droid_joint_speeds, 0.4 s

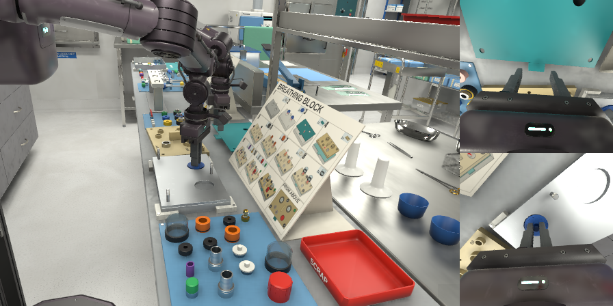R joints 81 0 -108 69 -70 -3 12, 472 46 897, 0 0 -100, -53 -85 0, 12. L joints 90 29 -124 57 -61 18 -57, 602 293 917, 0 0 -100, 0 -100 0, 56. Torso joints 836. Base. Camera 297 -837 1321, 27 87 -40, 96 -28 6

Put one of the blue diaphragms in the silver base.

[-0.01, 0.00, 0.00, -0.01, 0.01, 0.00, 0.00, 1.00, 0.00, 0.00, 0.00, 0.00, 0.00, 0.00, 0.00, 0.49, 0.000, 0.000, 0.000, 0.000]
